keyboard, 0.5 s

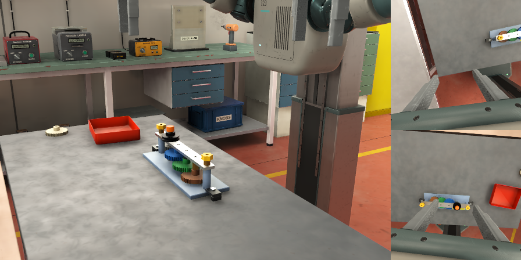R -173 82 1115, 0 100 0, -39 0 92, 88. L 217 68 768, 0 100 0, -41 0 91, 88. Base. Camera 1286, 0 30 95, 100 0 0

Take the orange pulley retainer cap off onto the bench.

R> d23 f43 w15 e20 x52 L> a44 f58 w51 e20 x48
